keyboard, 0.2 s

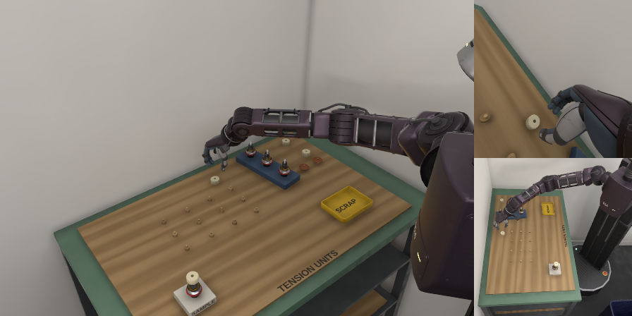R -77 767 1038, 0 100 0, -79 0 61, 34, tips 12 16 105, 20 63 105, 6 62 105, -9 34 55, -18 34 49. Base. Camera 837, -1 58 81, 100 2 0

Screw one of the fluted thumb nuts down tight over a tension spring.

> a4 f12 s4 q1 little 0 -1 1
